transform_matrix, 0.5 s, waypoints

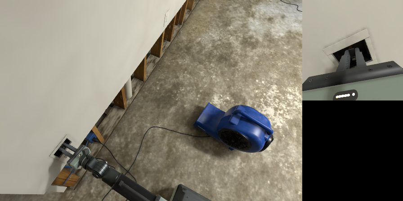R 89 946 638, 1 99 -15, 98 -4 -20, 18. Camera 76 468 1585, 46 18 -87, 45 -89 6
matrix: 0.203 0.979 0.007 0.089 0.145 -0.037 0.989 0.946 0.968 -0.200 -0.150 0.638; gripper: 0.018

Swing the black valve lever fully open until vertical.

matrix: -0.026 1.000 -0.012 0.085 0.148 0.016 0.989 0.946 0.989 0.024 -0.148 0.638; gripper: 0.000
